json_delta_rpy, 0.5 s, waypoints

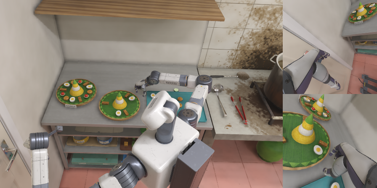R 572 -401 71, 0 0 -100, 100 10 0, 32, tips 15 15 125, 15 79 126, 7 44 74, -10 40 66, -21 40 59. L 491 386 245, 0 0 -100, -100 0 0, 96, tips 15 12 123, 21 -106 124, 4 -106 125, -13 -107 122, -28 -104 102. Base. Camera -299 550 1268, 49 -54 -68, -72 -70 4

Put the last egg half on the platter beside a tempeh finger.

{"right": {"position": {"x": -46.0, "y": -88.7, "z": -12.4}, "rotation": {"roll": 0.1, "pitch": -0.1, "yaw": 36.1}, "thumb": {"thumb_x": 0.0, "thumb_y": 0.1, "thumb_z": 0.0}, "index": {"index_x": 0.0, "index_y": -0.1, "index_z": 0.0}, "middle": {"middle_x": 0.0, "middle_y": -0.1, "middle_z": -0.6}, "ring": {"ring_x": 0.0, "ring_y": 0.0, "ring_z": -0.5}, "little": {"little_x": -0.2, "little_y": 0.4, "little_z": -0.4}}, "left": {"position": {"x": 0.1, "y": 0.0, "z": -0.1}}, "base": {"forward": -0.1, "left": 0.0, "turn_left": 0.0}}
